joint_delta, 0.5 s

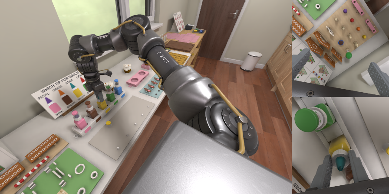R joints 109 28 -120 78 -73 20 54, 611 -303 99, 0 0 -100, -99 11 0, 31. L joints 156 37 -132 115 -75 46 -159, 421 321 332, 0 0 -100, -72 69 1, 110. Torso joints 676. Base. Camera 101 -66 553, 45 -59 -67, -79 -61 0

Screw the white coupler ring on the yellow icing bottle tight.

R493505516500491493999494 L501501500501500500500500 B500500500
